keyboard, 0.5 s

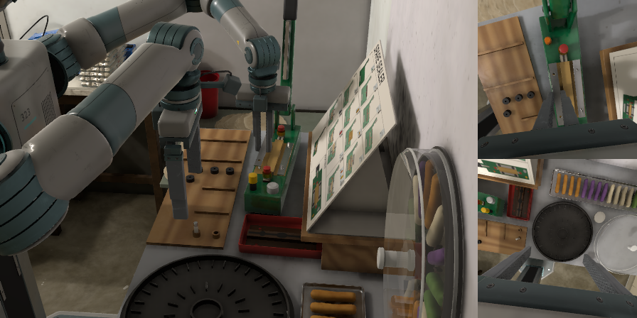R -106 578 830, 0 100 0, -10 0 -99, 128. L 41 774 1294, 0 100 0, 97 0 -23, 17. Base. Camera 870, -2 53 85, 100 3 0

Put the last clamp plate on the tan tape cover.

L> f9 x6
